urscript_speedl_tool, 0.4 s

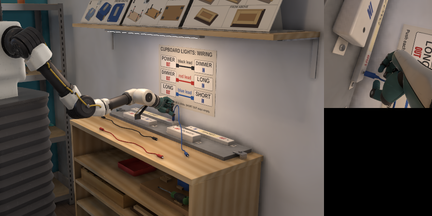R 65 499 1917, 85 52 6, -8 0 100, 11, tips 17 29 106, 17 65 108, 6 43 74, -10 40 66, -21 39 59. Base. Camera 568, 0 24 97, 100 0 0

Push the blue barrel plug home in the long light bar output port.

speedl(in_tool([-0.003, 0.004, 0.004, 0.00, 0.01, 0.00]), a=5)
rq_move(238)
set_thumb([0.001, 0.013, 0.002])
set_index([0.001, -0.013, 0.000])
set_middle([0.000, 0.000, 0.000])
set_ring([0.000, 0.000, 0.000])
set_little([0.000, 0.000, 0.000])
set_base([0.000, 0.000, 0.000])
